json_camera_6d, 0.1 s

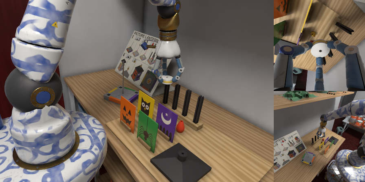R 114 -52 729, 5 86 51, 84 -32 45, 41, tips 0 -27 146, 26 15 146, -25 14 146. Base. Camera 496, 5 -89 -46
{"arm": {"position": [0.114, -0.052, 0.729], "rotation": [-0.546, -0.402, 0.735, 0.836, -0.319, 0.446], "gripper": 0.041, "thumb": [0.000, -0.027, 0.146], "index": [0.026, 0.015, 0.146], "middle": [-0.025, 0.014, 0.146]}, "base": [0.000, 0.000, 0.000]}

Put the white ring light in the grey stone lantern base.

{"arm": {"position": [0.079, -0.084, 0.757], "rotation": [-0.658, -0.376, 0.653, 0.752, -0.373, 0.543], "gripper": 0.026, "thumb": [0.000, -0.020, 0.144], "index": [0.017, 0.010, 0.143], "middle": [-0.017, 0.011, 0.144]}, "base": [0.000, 0.000, 0.000]}
